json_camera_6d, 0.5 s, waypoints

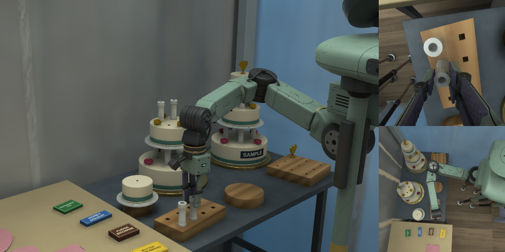R 12 213 1433, -2 96 29, -60 -25 76, 23. Base. Camera 727, 2 -96 -30
{"arm": {"position": [0.012, 0.213, 1.433], "rotation": [-0.800, 0.160, -0.579, -0.600, -0.247, 0.761], "gripper": 0.023}, "base": [0.000, 0.000, 0.000]}

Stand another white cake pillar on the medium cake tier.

{"arm": {"position": [0.010, 0.144, 1.432], "rotation": [-0.800, 0.160, -0.579, -0.600, -0.247, 0.761], "gripper": 0.023}, "base": [0.000, 0.000, 0.000]}
